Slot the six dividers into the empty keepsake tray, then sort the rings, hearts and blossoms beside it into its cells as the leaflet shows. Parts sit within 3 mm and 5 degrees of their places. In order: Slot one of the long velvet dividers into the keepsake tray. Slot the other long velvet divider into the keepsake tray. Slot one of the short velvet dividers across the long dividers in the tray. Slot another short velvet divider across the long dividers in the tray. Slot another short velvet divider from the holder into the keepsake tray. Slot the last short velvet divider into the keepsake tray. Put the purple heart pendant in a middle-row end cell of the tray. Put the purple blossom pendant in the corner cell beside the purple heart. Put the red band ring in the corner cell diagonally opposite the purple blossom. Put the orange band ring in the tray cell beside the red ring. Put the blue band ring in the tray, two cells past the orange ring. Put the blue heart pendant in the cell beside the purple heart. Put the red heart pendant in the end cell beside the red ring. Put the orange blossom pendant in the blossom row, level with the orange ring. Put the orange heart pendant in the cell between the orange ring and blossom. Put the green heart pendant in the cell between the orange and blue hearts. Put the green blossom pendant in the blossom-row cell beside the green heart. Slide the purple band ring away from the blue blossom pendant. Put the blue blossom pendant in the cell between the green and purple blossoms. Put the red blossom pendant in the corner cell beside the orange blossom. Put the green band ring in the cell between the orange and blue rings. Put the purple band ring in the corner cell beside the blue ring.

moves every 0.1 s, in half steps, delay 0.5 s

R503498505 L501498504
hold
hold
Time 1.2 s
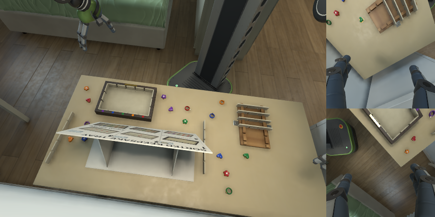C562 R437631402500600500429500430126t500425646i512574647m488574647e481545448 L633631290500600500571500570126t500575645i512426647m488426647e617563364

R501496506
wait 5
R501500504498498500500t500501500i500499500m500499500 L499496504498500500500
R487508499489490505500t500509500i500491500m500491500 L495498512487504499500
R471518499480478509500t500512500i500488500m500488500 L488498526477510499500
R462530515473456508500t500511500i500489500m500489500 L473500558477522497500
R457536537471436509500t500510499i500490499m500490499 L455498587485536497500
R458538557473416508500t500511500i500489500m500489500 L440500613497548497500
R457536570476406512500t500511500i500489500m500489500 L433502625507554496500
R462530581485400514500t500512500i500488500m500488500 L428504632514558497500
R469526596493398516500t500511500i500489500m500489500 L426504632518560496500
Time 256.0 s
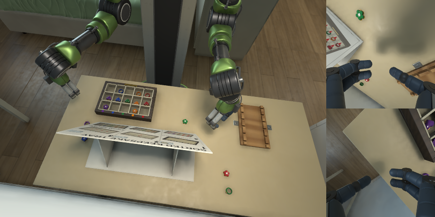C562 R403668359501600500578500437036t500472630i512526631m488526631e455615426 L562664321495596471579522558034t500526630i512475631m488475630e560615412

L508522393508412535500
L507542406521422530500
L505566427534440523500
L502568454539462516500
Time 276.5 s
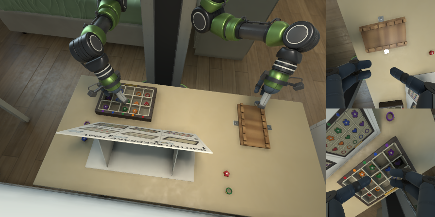C562 R453657347496600505428493569036t500472629i512526631m488526631e453612441 L592641338500600500460500408036t500527629i512474631m488474631e548614417

R458596452497534503500
R481594480497516503500
R494576493
R500550500
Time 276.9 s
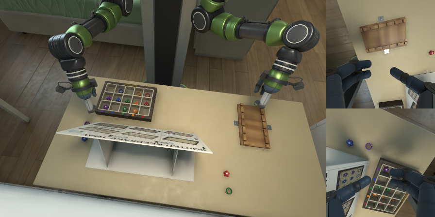C562 R434657338500600503475498597036t500472629i512526631m488526631e456613434 L592641338500600500460500408036t500527629i512474631m488474631e548614417

R500524500
hold
R500502502
hold
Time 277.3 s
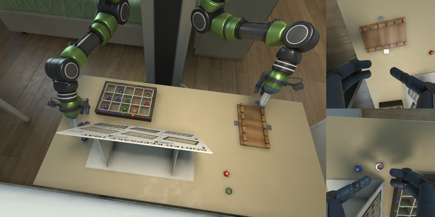C562 R424672327501600501500499600036t500472629i512526631m488526631e453615425 L592641338500600500460500408036t500527629i512474631m488474631e548614417

hold
hold
hold
R499508502500502500500t500505500i500494499m500495500
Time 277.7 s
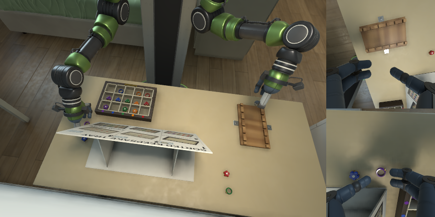C562 R424679327500600500501500600036t500472629i512526631m488526631e453615425 L592641338500600500460500408036t500527629i512474631m488474631e548614417

R497516503500504500500
R497522503t500505500m500495500
R499520502500504500500t500505500i500495500m500495500
R500514502t500505500i500495500m500495500
R500508502t500505500i500495500m500495500
Rt500505500i500495500m500495500
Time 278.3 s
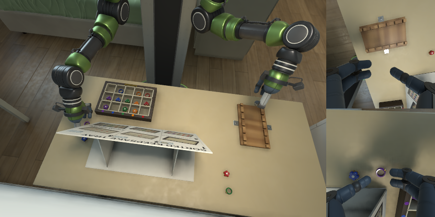C562 R424679327500600500501500600035t500473629i512525631m488525631e453615426 L592641338500600500460500408036t500527629i512474631m488474631e548614417

Rt500499500i500501500m500495500
Rt500499500i500500499m500495500
Rm500495500
Rm500495500
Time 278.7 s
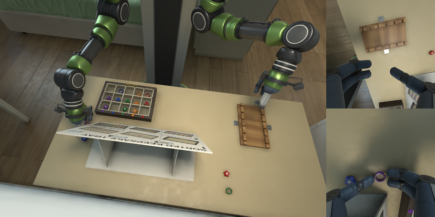C562 R424683327500600500503500600021t500480629i512518631m488519631e453615425 L592641338500600500460500408036t500527629i512474631m488474631e548614417

Rt500501499m500500499
Rt500503498i500498499m500499498
Rt500504498m500499498
R500500500t500503499i500498500
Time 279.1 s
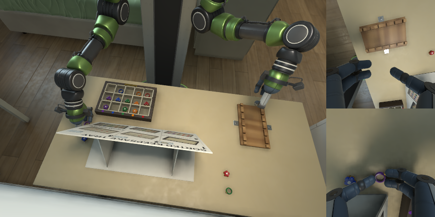C562 R424683327500600500503500600017t500481629i512517631m488513631e453615425 L592641338500600500460500408036t500527629i512474631m488474631e548614417

hold
hold
hold
R500500502i500497499
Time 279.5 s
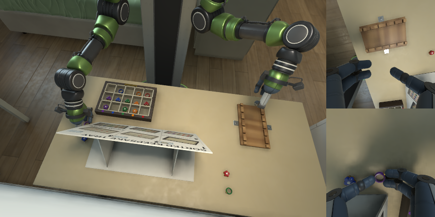C562 R424683327500600500503500600016t500481629i512517630m488512631e453615425 L592641338500600500460500408036t500527629i512474631m488474631e548614417

hold
hold
R493496514500490500500m500497499
R484494526500482500500
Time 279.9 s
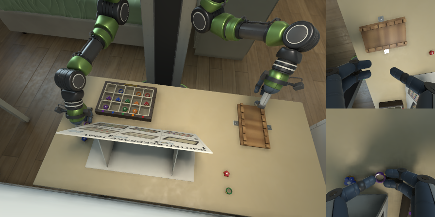C562 R424683327500600500503500600015t500482628i512517630m488512630e453615425 L592641338500600500460500408036t500527629i512474631m488474631e548614417

R478494536500474500500
R476496537500472500500
R476498537500470498500
R474498537500470498500
R474498537500470500500i500497498
R476500539500472500500
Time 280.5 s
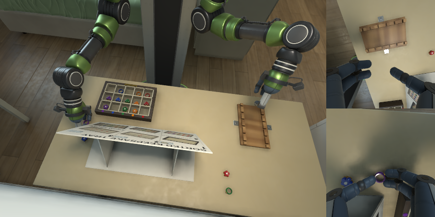C562 R422683330500600500497500600015t500482629i512517630m488512631e454615426 L592641338500600500460500408036t500527629i512474631m488474631e548614417

R476500539500472500500
R476500539500472500500
R476498537500472500500
R477498532500474500500
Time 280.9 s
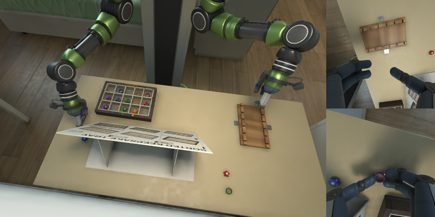C562 R418683336500600500479500598015t500482629i512517630m488512631e457615427 L592641338500600500460500408036t500527629i512474631m488474631e548614417

R485498522
R493500512500492500500
hold
hold
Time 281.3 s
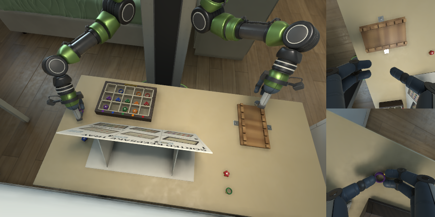C562 R414683343500600500462500592015t500482629i512517630m488512631e459614427 L592641338500600500460500408036t500527629i512474631m488474631e548614417

hold
Rt500502500m500498499
Rt500501500i500499500m500499500
Rt500499500i500501500m500501500
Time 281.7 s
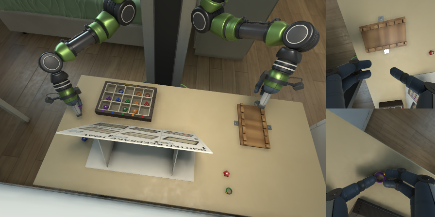C562 R411683346500600499453501588015t500482629i512517630m488512631e460614426 L592641338500600500460500408036t500527629i512474631m488474631e548614417

Rt500498499i500502500m500502500
Rt500496500i500504500m500504500
Rt500495500i500505500m500506500
Rt500494500i500506500m500512500
Rt500496500
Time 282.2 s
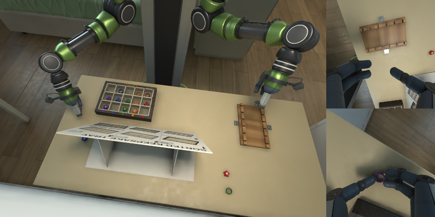C562 R411683346500600500453500588016t500481629i512517630m488512631e459614426 L592641338500600500460500408036t500527629i512474631m488474631e548614417

hold
hold
R500496500
R503484493500502500500
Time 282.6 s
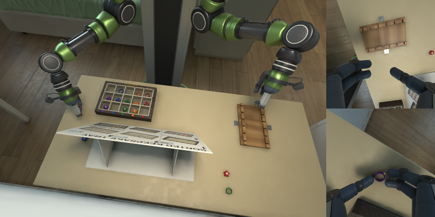C562 R411683346500600500453500588024t500477629i512521630m488516631e459614426 L592641338500600500460500408036t500527629i512474631m488474631e548614417

R506470482501504498500
R518466453501512496500
R531470421503520493500
R542480391504528491500
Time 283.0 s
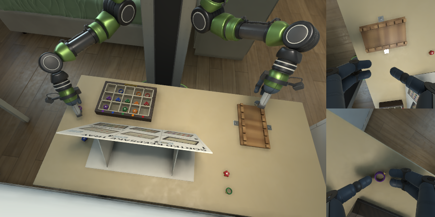C562 R411683346500600500453500588033t500474629i512524630m488525631e459614426 L592641338500600500460500408036t500527629i512474631m488474631e548614417

R547490376505532488500
R545498378504532489500
R541502394502530489500
R531508421500522492500
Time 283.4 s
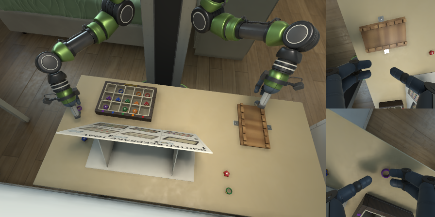C562 R413678341502600500457500590033t500474629i512524630m488525631e458615425 L592641338500600500460500408036t500527629i512474631m488474631e548614417

R521512448499516494500
R512510474
hold
hold
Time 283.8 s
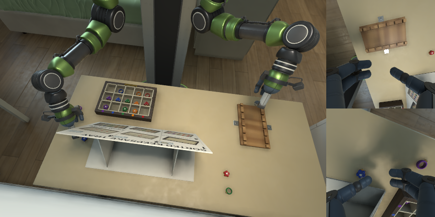C562 R421677320508600503475499597033t500474629i512524630m488525631e450616415 L592641338500600500460500408036t500527629i512474631m488474631e548614417

hold
hold
R500498500
hold
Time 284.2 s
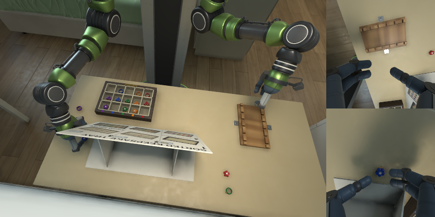C562 R425679311512599502484500599033t500474629i512524630m488525631e447615407 L592641338500600500460500408036t500527629i512474631m488474631e548614417

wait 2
R500508502t500503501i500496501m500496500
R500516502t500504501m500495500
R500522502t500504500i500495500m500495500
R500520502t500505500i500495500m500495500
R500514502500500500500t500505500i500495500m500495500
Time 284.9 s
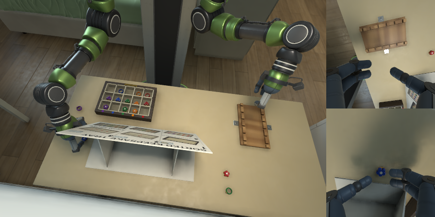C562 R425679311512599502484500599033t500474629i512524630m488525631e447615407 L592641338500600500460500408036t500527629i512474631m488474631e548614417

R500508502t500505500i500495500m500495500
Rt500505500i500495500m500495500
R500500502t500505500i500495500m500495500
Rt500499500i500500499m500495500
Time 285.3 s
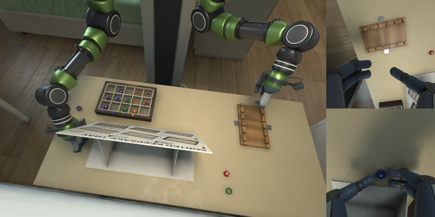C562 R425681311512599502484500599025t500478630i512520631m488521631e446615407 L592641338500600500460500408036t500527629i512474631m488474631e548614417

Rt500502499i500498499m500499499
Rt500504497i500497498m500498498
Rt500504498i500498499m500499498
hold
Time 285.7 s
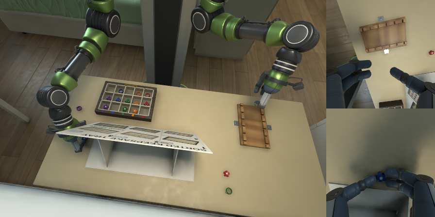C562 R425683311512599502484500599015t500483630i512516631m488515631e446615406 L592641338500600500460500408036t500527629i512474631m488474631e548614417

Ri500497499
hold
Rm500498499
hold
hold
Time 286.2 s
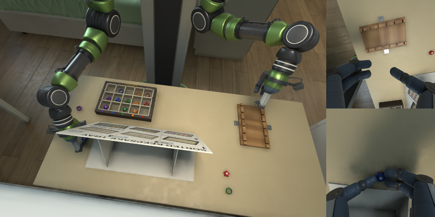C562 R425683311512599502484500599014t500484629i512515631m488515631e446615406 L592641338500600500460500408036t500527629i512474631m488474631e548614417

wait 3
R491498504499482502500
R481496508497462507500
R474496512498446509500
R474498512496442509500t500503499i500497498m500497498
R472498511496440507500i500498499m500497499
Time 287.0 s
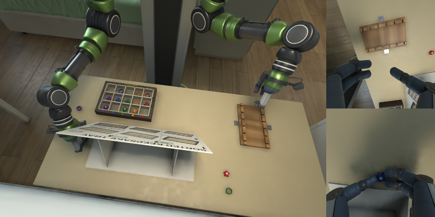C562 R425683311512599502484500599014t500484629i512515631m488515631e446615406 L592641338500600500460500408036t500527629i512474631m488474631e548614417

R472498511494442508500
R474500512494444508500
R478500511496450507500
R483500508497466505500
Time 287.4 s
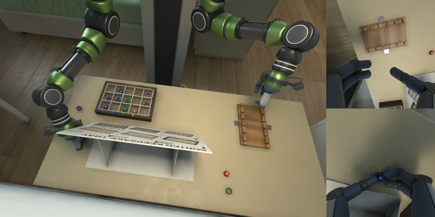C562 R421683312507600503461500592012t500485628i512514631m488514630e445615405 L592641338500600500460500408036t500527629i512474631m488474631e548614417

hold
R499500502500494500500
R500500502
Ri500498499
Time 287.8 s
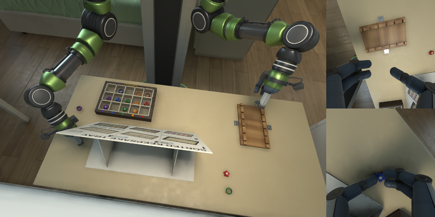C562 R417682314501600501432500573011t500486628i512514630m488514630e443615402 L592641338500600500460500408036t500527629i512474631m488474631e548614417

hold
Rt500501500i500499500m500499500
Rt500499500i500501500m500501500
Rt500498500i500503500m500502500
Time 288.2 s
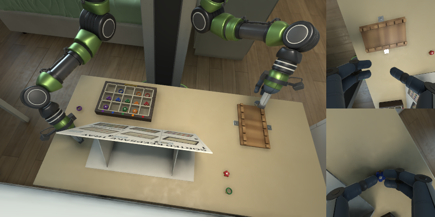C562 R415682314500600500424500565011t500486628i512514630m488514630e442614401 L592641338500600500460500408036t500527629i512474631m488474631e548614417

Rt500496500i500504500m500504500
Rt500495500i500505500m500505500
Rt500489501i500509500m500510500
Rt500491501m500508500
Rt500494501
hold
R500496502500502500500
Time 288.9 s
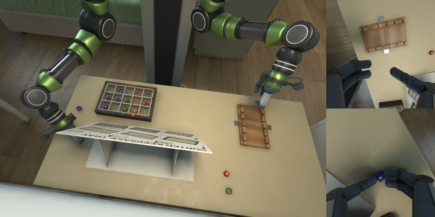C562 R415683314500600500424500565016t500483628i512516630m488516630e442614401 L592641338500600500460500408036t500527629i512474631m488474631e548614417

R500488502500510500500
R500478502500522500500
R500478502500542500500
R500482502500560500500
R500490502500570500500
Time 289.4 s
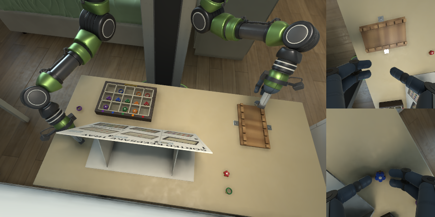C562 R415683314500600500424500565033t500474629i512524630m488524630e442614401 L592641338500600500460500408036t500527629i512474631m488474631e548614417

R500494502498568500500
R500496500498556500500
R500498502498540500500
R500498500500522502500
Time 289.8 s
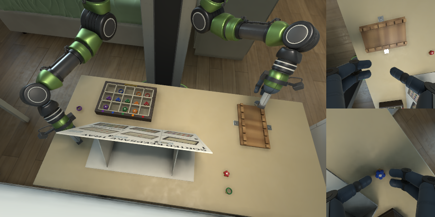C562 R415680314500600500432500574033t500474630i512525630m488525630e443615403 L592641338500600500460500408036t500527629i512474631m488474631e548614417

R500500502500510502500
hold
hold
hold
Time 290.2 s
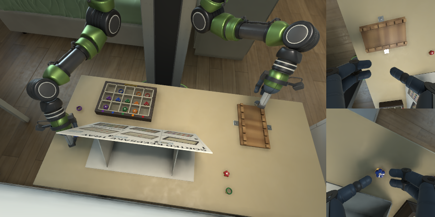C562 R415679315501600500467500594033t500474630i512525630m488525630e446615408 L592641338500600500460500408036t500527629i512474631m488474631e548614417

hold
hold
R500500502500490500500
R500502502500480500500
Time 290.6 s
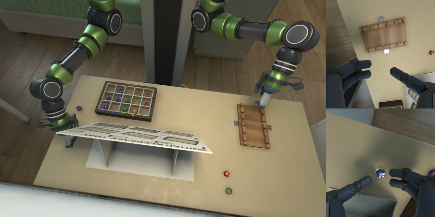C562 R415679314500600500477500597033t500474630i512525630m488525630e447615409 L592641338500600500460500408036t500527629i512474631m488474631e548614417

R502504501500468498500
R502508501500462498500
R502512501498466500500
R500516500498476500500
R500512502
R500506502
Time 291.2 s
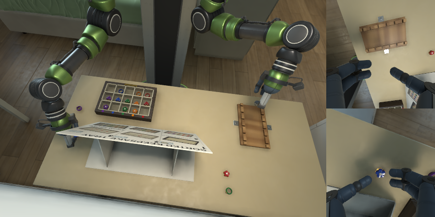C562 R415679314500600500470500595033t500474630i512525630m488525630e447615409 L592641338500600500460500408036t500527629i512474631m488474631e548614417

R501502504500498500500
R500500502
hold
Rt500504500i500496500m500496500
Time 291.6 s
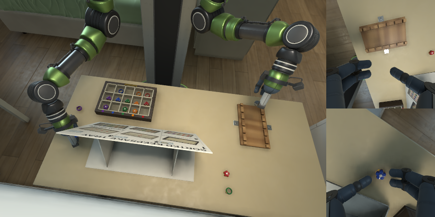C562 R415681314500600500453500588033t500474630i512525630m488525630e446615407 L592641338500600500460500408036t500527629i512474631m488474631e548614417

R500502502t500505500i500495500m500495500
R500504502502500500500t500505500
R500506502t500505500i500495500m500495500
Rt500505500i500495500m500495500
Rt500505500i500495500m500495500
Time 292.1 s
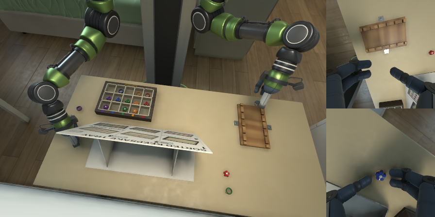C562 R415682314500600500451500587033t500474630i512525630m488525630e445615406 L592641338500600500460500408036t500527629i512474631m488474631e548614417

Rt500505500i500495500m500495500
Rt500505500i500495500m500495500
Rt500501500i500500501m500495500
Ri500499500m500499500
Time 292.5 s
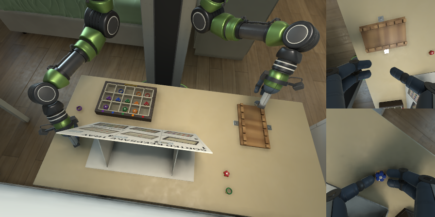C562 R415683314500600500451500587022t500480629i512519630m488519630e445615406 L592641338500600500460500408036t500527629i512474631m488474631e548614417

Rt500503498i500498499m500499499
hold
hold
R500500502i500497499m500498499
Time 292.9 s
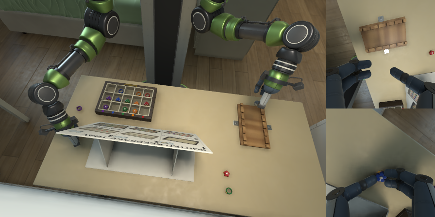C562 R415683314500600500451500587012t500485630i512515631m488514631e445615406 L592641338500600500460500408036t500527629i512474631m488474631e548614417

hold
hold
R500494502t500503499
R500484502
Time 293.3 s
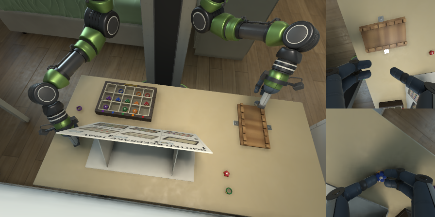C562 R415683314500600501451500587012t500485629i512515631m488514631e445615406 L592641338500600500460500408036t500527629i512474631m488474631e548614417

R500466502i500497498
R500444502m500497498
R503416505
R510396514502496500500
R526390541502488501500
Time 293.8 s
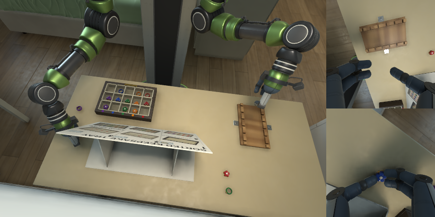C562 R415683314500600501451500587012t500485629i512515631m488514631e445615406 L592641338500600500460500408036t500527629i512474631m488474631e548614417

R546402571502480501500i500496498
R565432600505472503500
R580464615505466503500
R596488617507458504500
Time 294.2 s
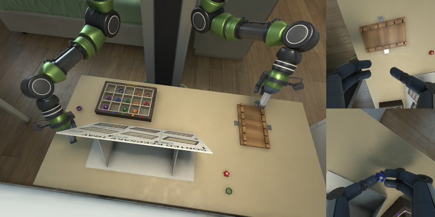C562 R416672315500600500451500587012t500485629i512515631m488514631e446615407 L592641338500600500460500408036t500527629i512474631m488474631e548614417

R607500606507452504500
R617514577507444504500
R620534548505442505500
R594564523505454505500
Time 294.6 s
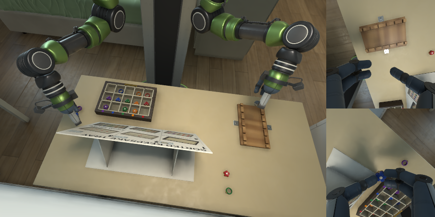C562 R422657325499600501442498582011t500485629i512515631m488514631e450616415 L592641338500600500460500408036t500527629i512474631m488474631e548614417

R558588509503470503500
R525584502
R509564502
R502536501
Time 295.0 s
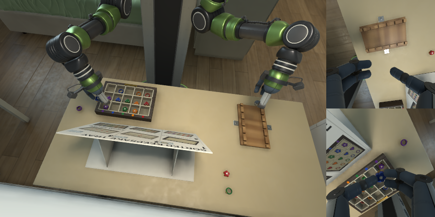C562 R443656344494600504419492559011t500485629i512515631m488514631e455614433 L592641338500600500460500408036t500527629i512474631m488474631e548614417

R500516502500500498500
hold
hold
hold
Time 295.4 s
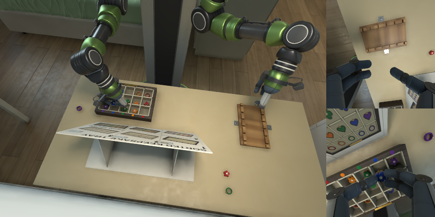C562 R453670346490599505411489544011t500485629i512515631m488514631e452613437 L592641338500600500460500408036t500527629i512474631m488474631e548614417

hold
hold
R498508500
R498514500
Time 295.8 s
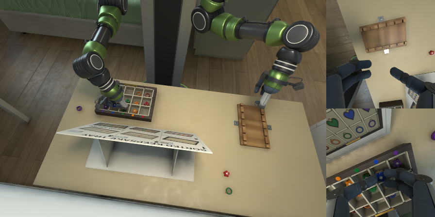C562 R453673346491600505411490544011t500485629i512515631m488514631e452613437 L592641338500600500460500408036t500527629i512474631m488474631e548614417

R498514500
hold
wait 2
Rt500501500i500498499m500498499 Lt500499500i500501500m500501500
Rt500501500i500499500m500499500
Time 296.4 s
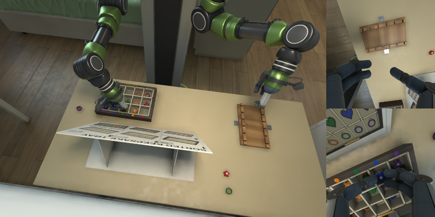C562 R453675346491600505411490544011t500485629i512515631m488514631e452613436 L592641338500600500460500408036t500527629i512474631m488474631e548614417

Rt500498500i500502500m500502500
Rt500497500i500503500m500503500
Rt500495500i500504500m500504500
R500500502t500490501i500508500m500508500
Rt500486501i500509500m500510500
Rt500485501i500507499
Rt500486502
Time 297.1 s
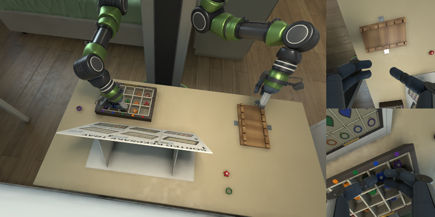C562 R453675346491600504411490544012t500485629i512515631m488514631e452613436 L592641338500600500460500408035t500526629i512475631m488475631e548614417

Rt500490502
R498488500t500500501 L498490499500506500500
R496464501500502500500t500505500 L490474494500516500500
R479436507500510500500 L482466484500536498500
